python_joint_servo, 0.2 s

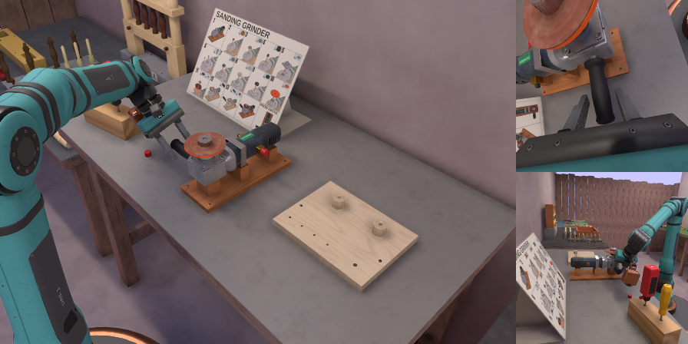R joints -72 0 112 -33 80 -36, 341 474 88, 46 -31 -84, -82 -50 -27, 48. Base. Camera 341 -538 810, 16 76 -63, 98 -20 0
arm.servo_j([-1.253, -0.004, 1.952, -0.568, 1.399, -0.629])
arm.gripper.move(0.048)
base.move(0.000, 0.000, 0.000)

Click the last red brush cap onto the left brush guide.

arm.servo_j([-1.289, -0.032, 1.874, -0.487, 1.421, -0.577])
